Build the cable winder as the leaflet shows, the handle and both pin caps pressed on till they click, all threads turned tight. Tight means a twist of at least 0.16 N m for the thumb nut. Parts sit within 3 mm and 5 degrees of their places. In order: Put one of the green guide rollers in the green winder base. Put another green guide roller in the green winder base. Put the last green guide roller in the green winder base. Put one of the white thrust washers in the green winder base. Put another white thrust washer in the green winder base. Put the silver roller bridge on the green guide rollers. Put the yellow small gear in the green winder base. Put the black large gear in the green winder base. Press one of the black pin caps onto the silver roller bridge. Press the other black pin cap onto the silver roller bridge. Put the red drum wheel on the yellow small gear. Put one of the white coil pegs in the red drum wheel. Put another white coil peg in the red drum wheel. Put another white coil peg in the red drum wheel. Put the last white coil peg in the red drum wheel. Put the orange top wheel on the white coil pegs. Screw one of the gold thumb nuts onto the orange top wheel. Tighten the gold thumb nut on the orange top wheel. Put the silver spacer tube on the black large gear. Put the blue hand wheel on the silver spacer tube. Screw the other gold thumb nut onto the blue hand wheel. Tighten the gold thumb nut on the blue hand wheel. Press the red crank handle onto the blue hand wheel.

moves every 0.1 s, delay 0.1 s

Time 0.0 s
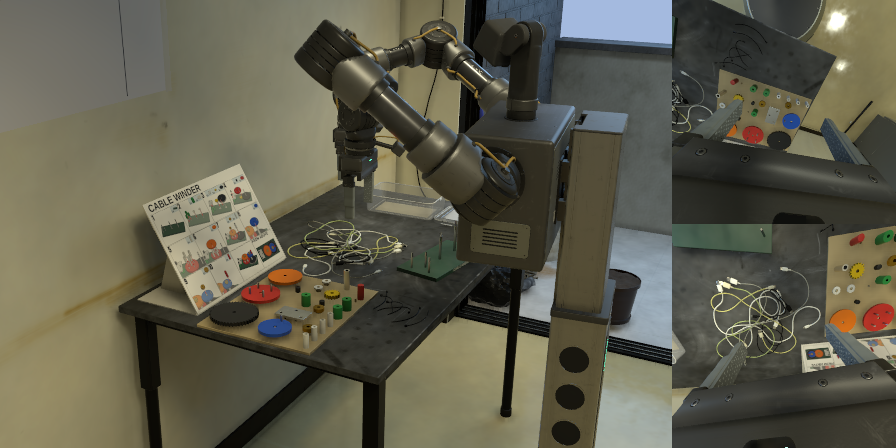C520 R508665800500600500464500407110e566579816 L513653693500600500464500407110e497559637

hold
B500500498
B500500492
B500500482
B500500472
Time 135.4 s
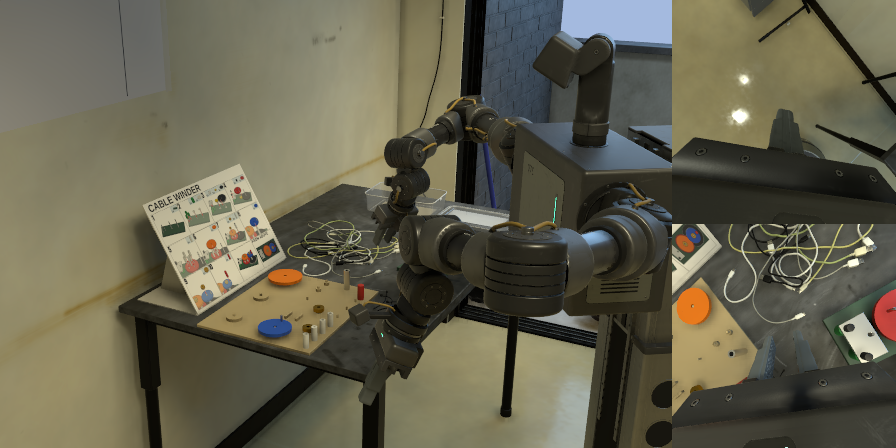C520 R525702768466586538578502563026e582623787 L513684544458591494487500599000e562605493

R461497465503479501500
R463498463502479502500
R466500462502480502500e474509491
R469502459501480500500e472505490
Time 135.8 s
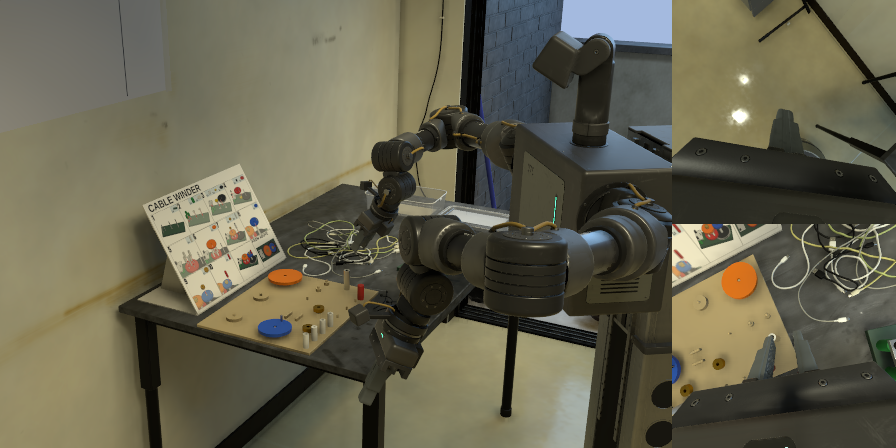C520 R511702754455584530557501582026e571628783 L513684544458591494487500599000e562605493

R470503454500480498500e467501487
R473505450499479497500e467500484
R476506448499479497500
R481508447499480496500e467506481
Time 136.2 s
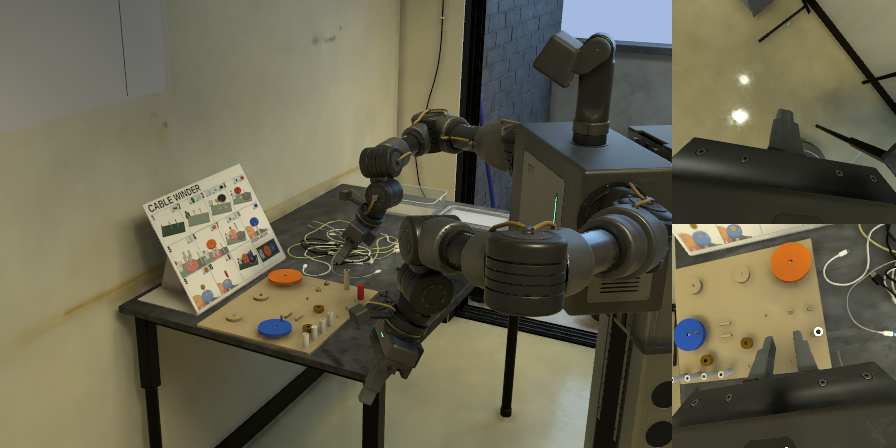C520 R501703738452586519536499593026e561629778 L513684544458591494487500599000e562605493

R484510444499480496500e465504478
R487512441499480496500e464505475
R488513440499480496500e465507473
R488513440499481496500
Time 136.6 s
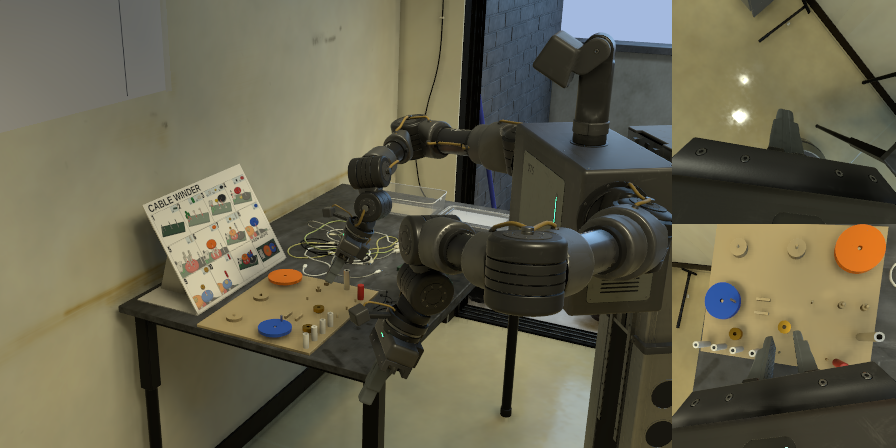C520 R495707716453588505510499600026e548631770 L513684544458591494487500599000e562605493

R488514441499482497500
R491514450499485498500
R494514465499488498500
R497513481499492498500
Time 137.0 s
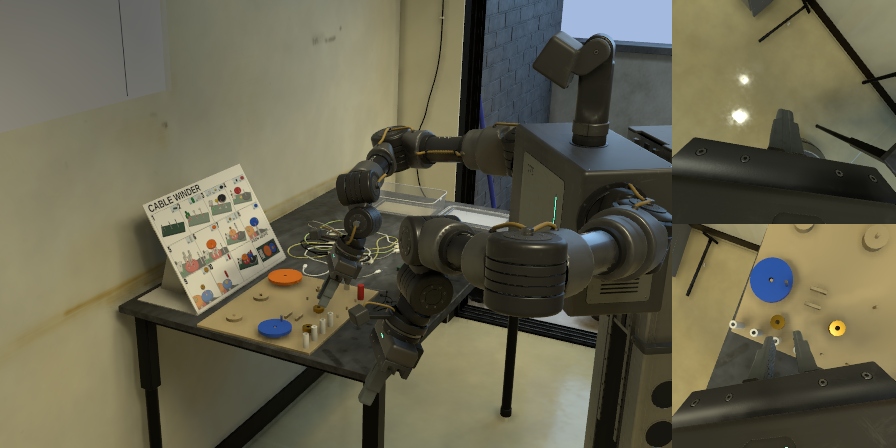C520 R491713693458590494485500599026e534637756 L513684544458591494487500599000e562605493

R499511493
R500507498
R501504501
hold
